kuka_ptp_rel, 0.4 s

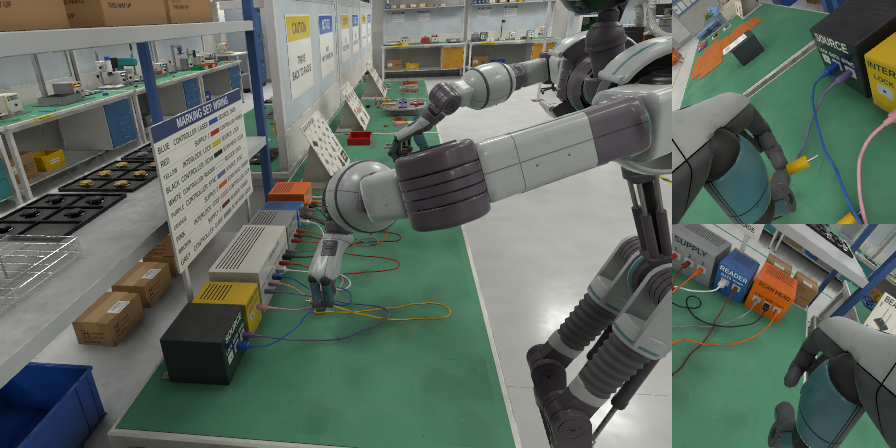R joints 111 103 -105 132 53 -54 51, 489 -498 190, 0 0 -100, 99 -17 0, 10, tips 24 36 133, 26 80 135, 9 54 93. L joints 104 36 -109 100 64 -102 153, 680 209 67, 1 0 -100, -10 -99 0, 0, tips 24 -46 133, 28 -67 135, 8 -55 83. Torso joints 509. Base. Camera 508 1109 675, 14 -90 -40, -99 -13 -5

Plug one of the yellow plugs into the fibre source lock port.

R: PTP_REL {A1 0.03, A2 0.17, A3 0.06, A4 -0.04, A5 0.15, A6 0.14, A7 -0.21}
R: GRIP(10.5)
L: PTP_REL {A1 1.17, A2 6.74, A3 0.03, A4 -2.68, A5 1.37, A6 0.75, A7 -1.53}
